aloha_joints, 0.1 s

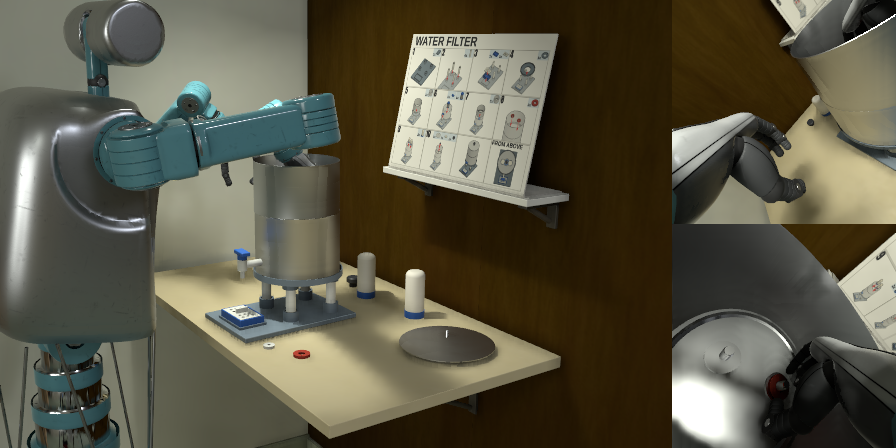R joints 109 12 -97 95 -110 91 -86, 521 -23 242, -15 -6 -99, 97 -21 -14, 26, tips 16 18 107, 16 75 108, 6 44 69. L joints 57 44 -25 126 52 -104 37, 491 237 282, 0 0 -100, -98 17 0, 46, tips 15 -16 124, 24 -77 125, 6 -78 126. Torso joints 254. Base. Camera -340 -1464 618, 53 82 -23, 84 -54 1
[0.993, 0.775, -0.440, 2.206, 0.905, -1.815, 0.652, 0.48, 0.015, -0.016, 0.124, 0.024, -0.077, 0.125, 0.006, -0.078, 0.126, 1.902, 0.206, -1.699, 1.654, -1.922, 1.587, -1.506, 0.28, 0.016, 0.018, 0.107, 0.016, 0.075, 0.108, 0.006, 0.044, 0.069, 0.254, 0.000, 0.000, 0.000]

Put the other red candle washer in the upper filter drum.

[0.993, 0.775, -0.440, 2.206, 0.905, -1.815, 0.652, 0.48, 0.015, -0.017, 0.124, 0.024, -0.077, 0.125, 0.006, -0.078, 0.126, 1.957, 0.207, -1.656, 1.640, -1.868, 1.627, -1.542, 0.28, 0.016, 0.018, 0.107, 0.016, 0.076, 0.108, 0.006, 0.044, 0.073, 0.254, 0.000, 0.000, 0.000]
